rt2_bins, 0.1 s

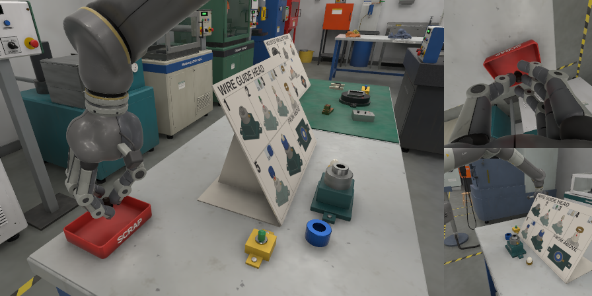R 715 -424 927, 17 -11 -98, 94 31 13, 9, tips 0 -16 175, 30 7 176, 0 16 178, -30 3 176. Base. Camera 671 30 1236, -33 -83 -46, -93 37 0

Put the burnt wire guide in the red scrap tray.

0 128 128 122 128 128 128 255 128 128 128 128 128 128 128 128 128 128 128 128 128 128 128
